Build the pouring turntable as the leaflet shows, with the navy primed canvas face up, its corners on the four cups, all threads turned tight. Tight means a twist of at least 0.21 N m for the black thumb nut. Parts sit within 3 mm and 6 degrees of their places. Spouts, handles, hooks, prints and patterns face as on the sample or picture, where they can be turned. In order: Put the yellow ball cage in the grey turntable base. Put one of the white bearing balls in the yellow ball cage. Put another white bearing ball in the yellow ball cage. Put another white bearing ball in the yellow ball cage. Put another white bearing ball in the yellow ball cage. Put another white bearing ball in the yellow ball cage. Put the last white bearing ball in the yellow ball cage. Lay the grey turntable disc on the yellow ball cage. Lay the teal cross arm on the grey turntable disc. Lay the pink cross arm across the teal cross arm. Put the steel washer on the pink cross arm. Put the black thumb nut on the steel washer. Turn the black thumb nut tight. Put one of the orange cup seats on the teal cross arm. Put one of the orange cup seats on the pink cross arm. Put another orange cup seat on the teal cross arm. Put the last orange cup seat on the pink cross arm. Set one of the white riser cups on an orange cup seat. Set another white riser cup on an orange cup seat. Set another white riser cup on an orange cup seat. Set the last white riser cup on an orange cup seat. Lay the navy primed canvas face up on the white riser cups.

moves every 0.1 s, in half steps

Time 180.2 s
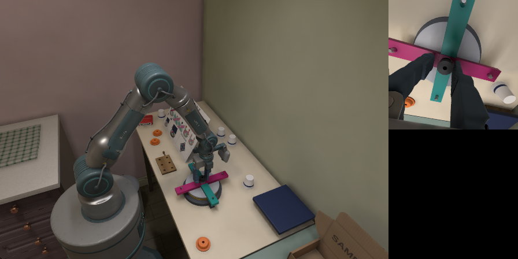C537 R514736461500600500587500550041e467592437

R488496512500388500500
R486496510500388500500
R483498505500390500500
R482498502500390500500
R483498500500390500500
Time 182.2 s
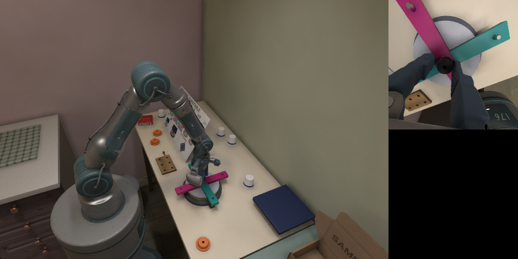C537 R509736454500600500473500404041e465589434

R509498495499432498500
hold
R498496498500496500500
hold
hold
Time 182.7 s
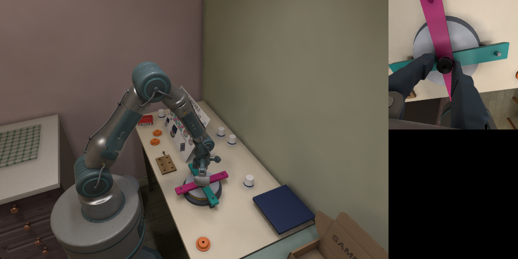C537 R510736454500600500494500400041e465590433

R498498502500500500460
R498498504500508500500
R492498504500544500500
R488498501500584500500
R487498504502606500500
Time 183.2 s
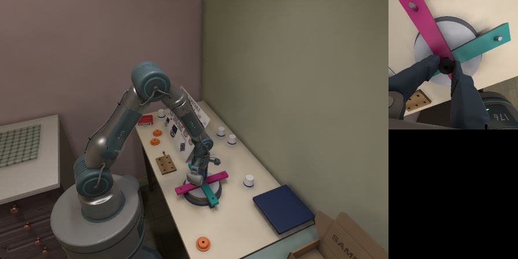C537 R509736455500600500466500406030e465589434

R487498505502612499500
R488498507502612499500
R490498509503612500500
R492498511502612501500
R495498511502612501500
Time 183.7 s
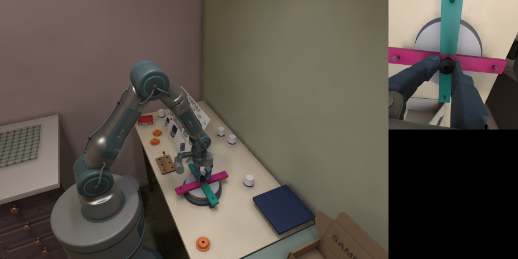C537 R507736458500600499401500486030e463589436

R497498512502612500500
R499498512502612500500
R502498510502612500500
R503498509502610499500
R507498508502610499500
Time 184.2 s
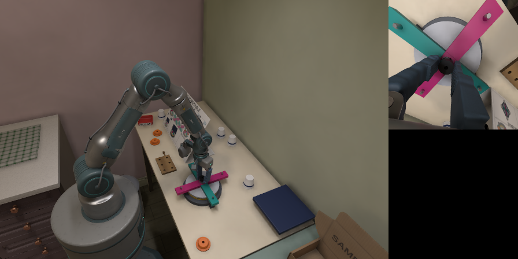C537 R508736461500600499433500574030e464590438

R508498506501612499500
R510498503501612498500
R511498501503612499500
R511498499502612499500
R510498494500612500500
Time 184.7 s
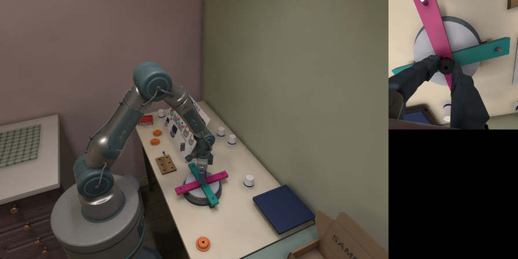C537 R512736462500600500524500597030e465591438

R509498493500612500500
R509498490500612500500
R507498489500612500500
R506498486500612500500
R503498485500612500500
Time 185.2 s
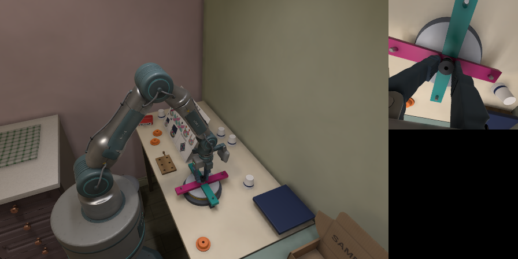C537 R514736460500600500594500533029e467592436

R501498483500612500500
R498498483500612500500
R495498484500610500500
R491498483500610500500
R490498484500604500500
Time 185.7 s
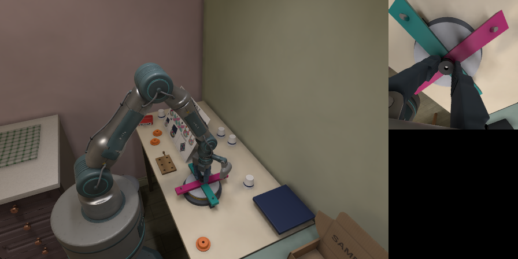C537 R514736457500600500586500448029e467591435

R491498489500568500500
R495498494
R497498497500504500500
hold
hold
R500498494500498500512
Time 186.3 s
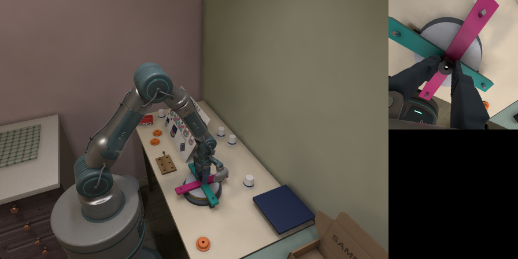C537 R513736456500600500566500425029e466591434

R502498494500492500500
R504498498500456500500
R509498505500414500500
R507496513500392500500
R505496516500388500500
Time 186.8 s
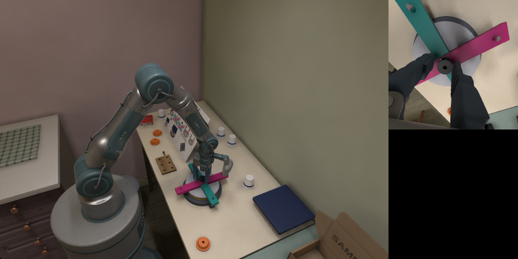C537 R514736457500600500596500474041e467592435

R499498515500388500500
R497498517500388500500
R494498516500388498500
R491498514500390498500
R487498509500390500500
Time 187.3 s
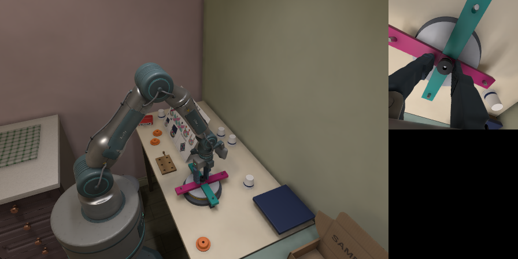C537 R514736462500600500575500566041e467592437

R486498510500390500500
R484496507500388500500
R483496503500388500500
R483496500500390500500
R481498497500390500500
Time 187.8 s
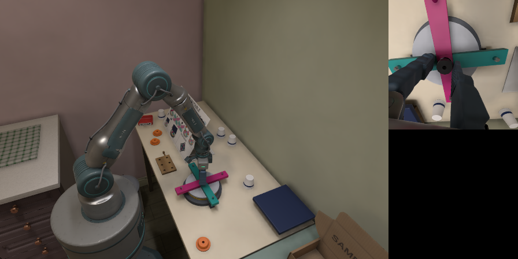C537 R510736463500600500487500599041e465591438

R480498493500390500500
R484498490500388500500
R486498487500388500500
R486498485500388500500
R491498484500390500500
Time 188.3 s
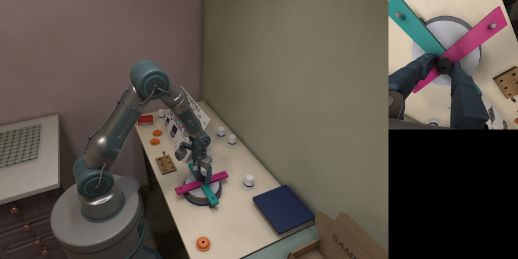C537 R506736461500600501410500544041e463590437

R494498483500390500500
R497498480498390501500
R501496480498388498500
R504496482500388498500
R506498485500388500500
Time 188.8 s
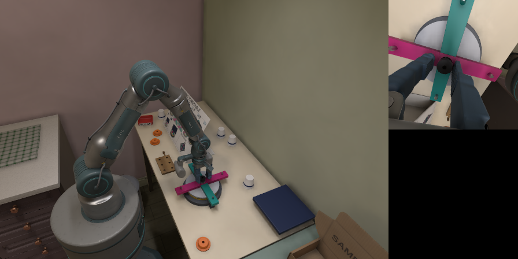C537 R506736456500600501413500450041e463589435

R508498486498390499500
R512498487498390499500
R514498489500388500500
R514498491500396500500
R507498495499432498500
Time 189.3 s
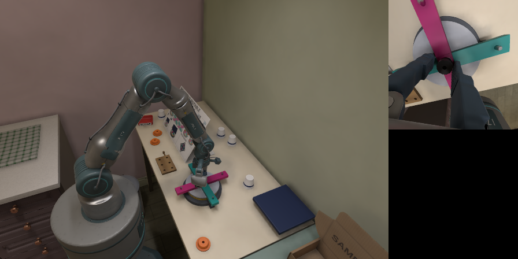C537 R510736454500600500489500401041e465590433

R502496498
R498496500500496500500
hold
hold
R498498500500500500460
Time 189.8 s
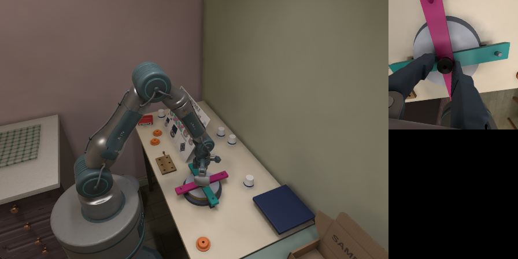C537 R510736454500600500494500400041e465590433

R498498502500508500500
R494498504500544500500
R488498501500584500500
R486498502502606500500
R487498505502612499500
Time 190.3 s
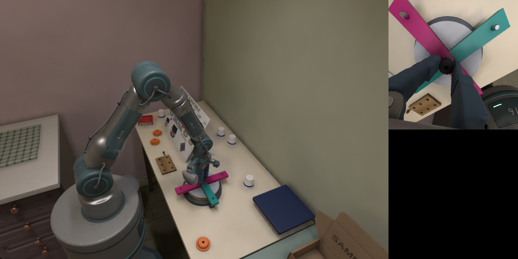C537 R508736456500600500440500420028e465589434

R488498507502612499500
R490498509500612500500
R492498511502612501500
R493498510502612501500
R495498511502610500500
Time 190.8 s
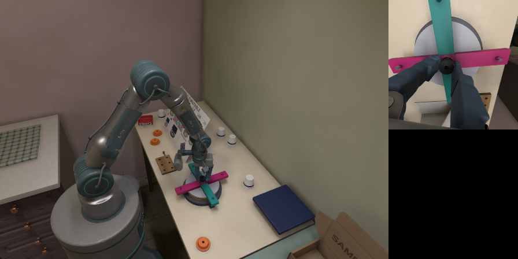C537 R507736459500600499400500506028e464589436

R498498512502610500500
R502498510502612500500
R503498509502612499500
R505498509502612499500
R507498507501612499500
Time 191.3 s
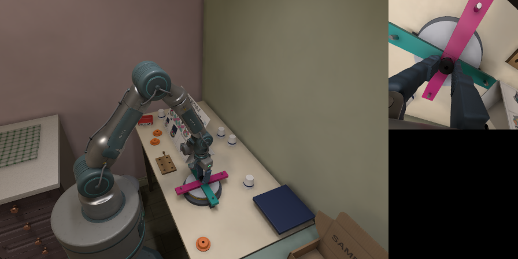C537 R509736462499600500449500586028e464591438

R508498503501612498500
R510498502501612498500
R511498498500612498500
R510498496500612498500
R509498495500612500500
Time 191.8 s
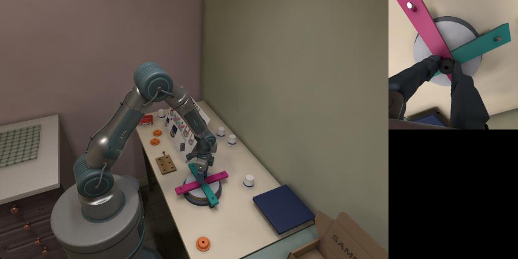C537 R512736462500600500543500590028e466592438

R508498493500612500500
R505498490500610500500
R503498489500610500500
R502498487500612500500
R500498487500612500500
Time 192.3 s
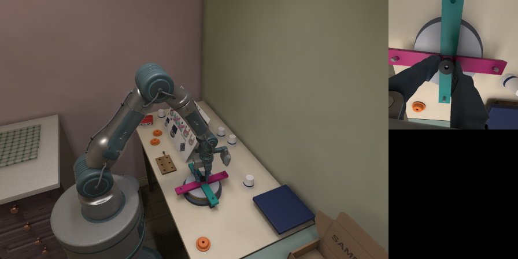C537 R514736459500600500599500514028e467592436

R497498487500612500500
R495498486500612500500
R492498487500612500500
R491498488500604500500
R493498492500568500500
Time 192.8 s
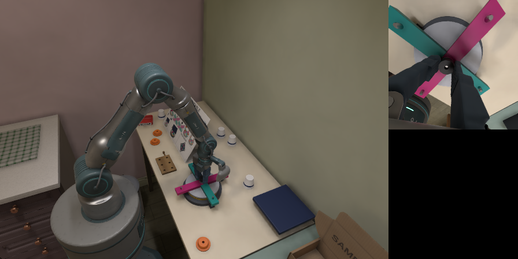C537 R513736456500600500570500429028e467591434

hold
R499498499500504500500
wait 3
R501498499
hold
hold
R503498497500500500512
R504498496500494500500
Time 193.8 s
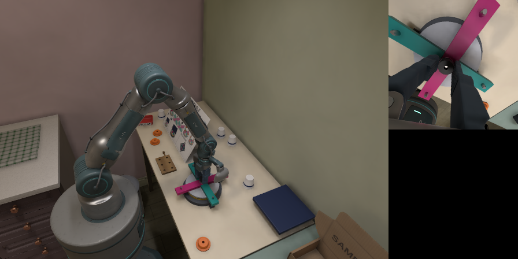C537 R513736456500600500567500425039e467591434

R507498501500458500500
R507498507500416500500
R506498513500392500500
R502498515500388500500
R499498515499388498500
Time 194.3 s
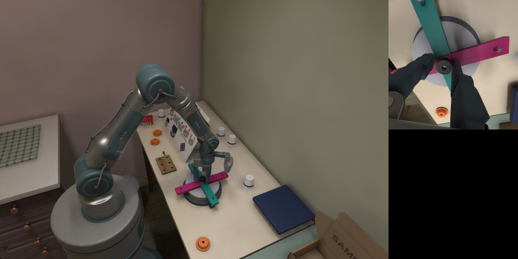C537 R515736458500600500600500493041e468592435

R496498515500390498500
R494498514500390500500
R491496514500390500500
R488498512500388500500
R485498511500388500500
